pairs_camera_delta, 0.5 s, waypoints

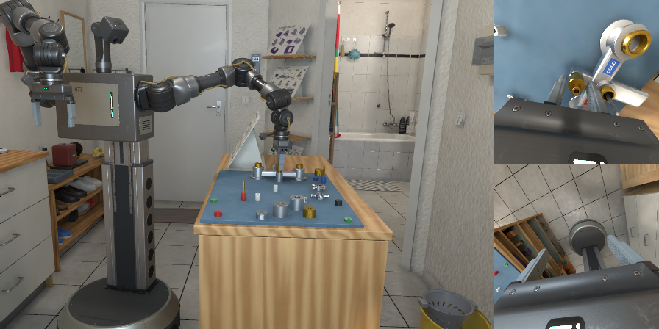R -615 -135 1250, -3 98 21, -98 -7 19, 110. L 140 9 1663, -3 98 21, -14 -21 97, 38. Base. Camera 1292, 3 -98 -21

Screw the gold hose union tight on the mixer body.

R: position x=+0 y=+0 z=+0 | L: position x=+0 y=+0 z=+0 rotation rx=-0.5 ry=+16.5 rz=+3.6 grip=-38 | base forward=+0 left=+0 turn_left=+0.0
